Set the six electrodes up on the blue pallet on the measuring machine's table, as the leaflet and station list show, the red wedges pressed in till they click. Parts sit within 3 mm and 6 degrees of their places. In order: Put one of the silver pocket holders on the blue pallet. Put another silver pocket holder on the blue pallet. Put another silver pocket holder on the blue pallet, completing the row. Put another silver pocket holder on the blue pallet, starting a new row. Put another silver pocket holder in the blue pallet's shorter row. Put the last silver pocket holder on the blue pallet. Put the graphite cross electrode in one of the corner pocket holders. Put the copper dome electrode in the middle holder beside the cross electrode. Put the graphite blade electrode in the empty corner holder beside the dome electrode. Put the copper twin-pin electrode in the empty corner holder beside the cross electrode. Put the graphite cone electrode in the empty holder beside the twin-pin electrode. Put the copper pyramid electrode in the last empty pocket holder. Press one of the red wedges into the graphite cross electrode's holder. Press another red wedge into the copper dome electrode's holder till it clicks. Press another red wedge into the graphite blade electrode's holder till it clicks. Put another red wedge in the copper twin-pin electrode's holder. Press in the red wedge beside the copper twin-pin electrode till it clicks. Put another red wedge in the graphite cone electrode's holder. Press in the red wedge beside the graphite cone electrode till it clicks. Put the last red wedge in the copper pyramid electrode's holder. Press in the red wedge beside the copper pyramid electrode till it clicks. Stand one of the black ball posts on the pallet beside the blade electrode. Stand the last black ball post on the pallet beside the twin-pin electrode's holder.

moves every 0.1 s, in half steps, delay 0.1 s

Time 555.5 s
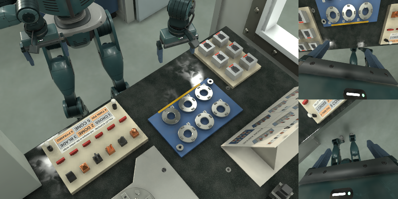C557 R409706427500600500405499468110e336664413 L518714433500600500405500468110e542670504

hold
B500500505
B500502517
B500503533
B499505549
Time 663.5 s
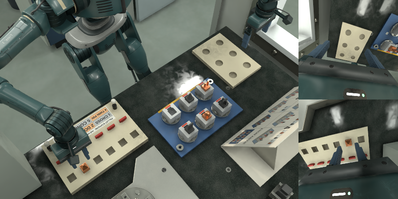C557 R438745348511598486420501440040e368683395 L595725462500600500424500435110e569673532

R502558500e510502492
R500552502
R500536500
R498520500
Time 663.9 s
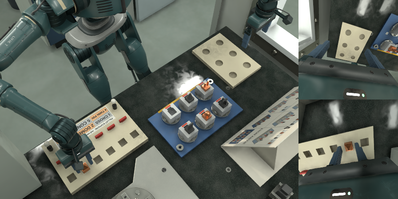C557 R439756347511598486420501440040e370684394 L595725462500600500424500436110e569673532

R500508500
hold
R500500500500500502460
hold
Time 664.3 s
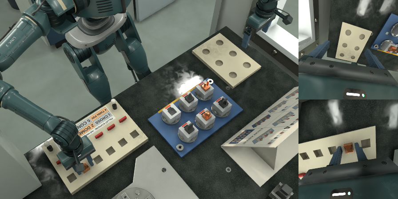C557 R439759347511598486420501440040e371685393 L595725462500600500424500436110e569673532

hold
hold
hold
hold
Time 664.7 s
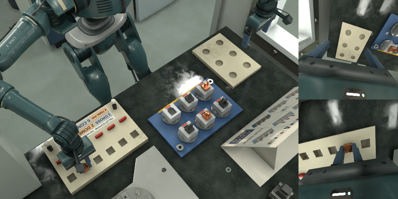C557 R439759347510599486420500440025e371685393 L595725462500600500424500435110e569673532

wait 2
R500482500
R502460500
R504426502
R510404506
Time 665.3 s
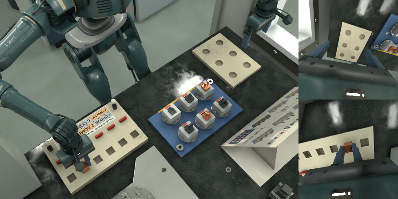C557 R439754348510599487420500440025e371684394 L595725462500600500424500435110e569673532

R529406517
R549424530500500498500
R572450545
R584474554
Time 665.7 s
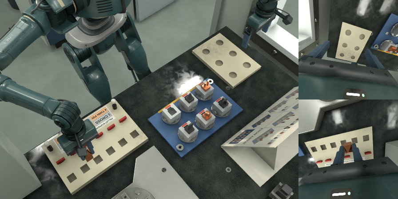C557 R446736352511598486420500440025e371682393 L595725462500600500424500435110e569673532

R593492558
R595496560e567494469
R593498560e573492473
R593498560e579492475 Le500498498
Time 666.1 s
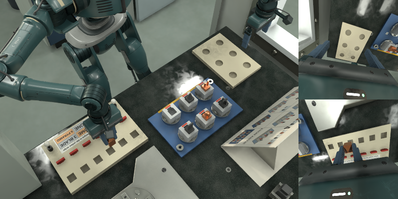C557 R465734365510599486420500440025e383682387 L595725462500600500424500436110e569673532

R593498560
R593498560
R593496560
R593498562
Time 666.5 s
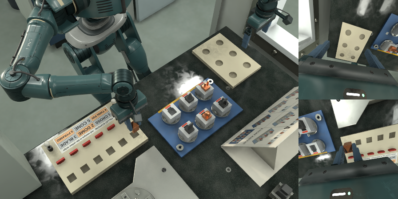C557 R484734377510599486420500440025e401681383 L595725462500600500424500435110e569673532

R591496560
R591498560
R591500558
R582502554e587498518
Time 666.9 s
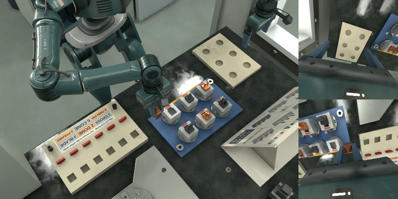C557 R504734390510599486420499440025e422681383 L595725462500600500424500435110e569673532

R564508543500500498500e565498517
R541514528
R521514513
R506510504
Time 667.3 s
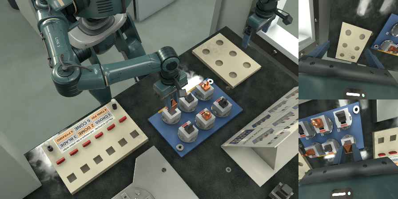C557 R516736398510598486420500440025e436681386 L595725462500600500424500435110e569673532

R500508500
R498506500
hold
R500500500
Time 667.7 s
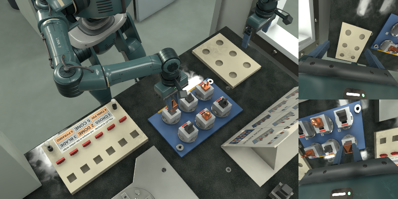C557 R516738398510598486420500440025e437682386 L595725462500600500424500435110e569673532

R500500500
hold
hold
hold
R500512500
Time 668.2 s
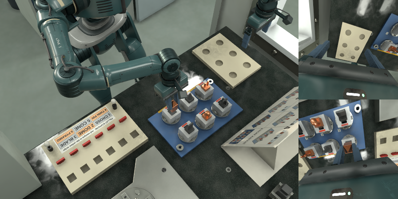C557 R516738398510598486420500440025e437682386 L595725462500600500424500435110e569673532

R498526502
R498536502
R500538502
R500534500
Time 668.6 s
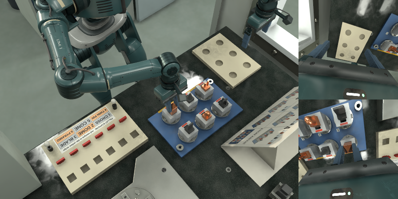C557 R516744398510598486420500440025e437684386 L595725462500600500424500436110e569673532

R498526500
R498514500
R500504500
hold
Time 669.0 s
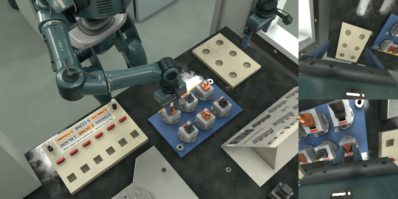C557 R516749398510598486420500440025e437687387 L595725462500600500424500435110e569673532

hold
R500500500500500500516
hold
hold
hold
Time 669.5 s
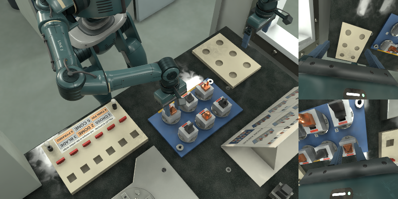C557 R516749398510598486420500440040e437687387 L595725462500600500424500435110e569673532

R500492500
R500478500
R500460500
R500444500
